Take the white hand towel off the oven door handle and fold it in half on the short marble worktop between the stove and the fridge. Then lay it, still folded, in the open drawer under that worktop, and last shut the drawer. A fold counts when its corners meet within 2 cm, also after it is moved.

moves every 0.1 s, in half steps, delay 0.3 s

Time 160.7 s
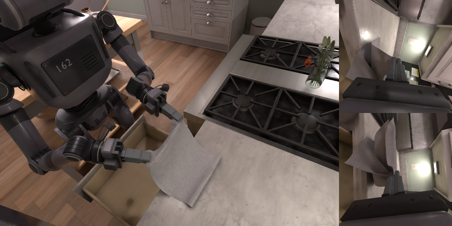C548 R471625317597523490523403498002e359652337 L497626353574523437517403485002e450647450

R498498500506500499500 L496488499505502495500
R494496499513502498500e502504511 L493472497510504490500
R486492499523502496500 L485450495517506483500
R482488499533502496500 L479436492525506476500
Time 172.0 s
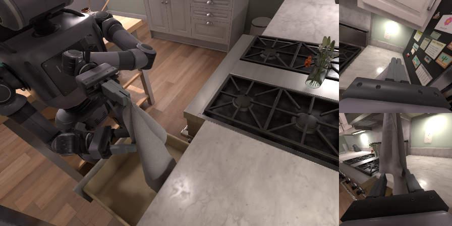C548 R461621332600508504504489401050e358659364 L470577331578514438440486421002e463600418

hold
hold
hold
hold
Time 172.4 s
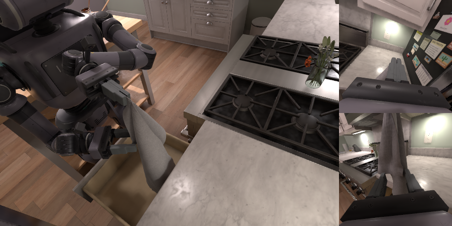C548 R461621332600508504504489401050e358659364 L470577331578514438440486421002e463600418

hold
hold
hold
hold
hold
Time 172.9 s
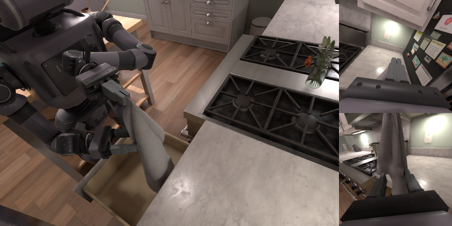C548 R461621332600508504504489401050e358659364 L470577331578514438440486421002e463600418

hold
hold
hold
hold
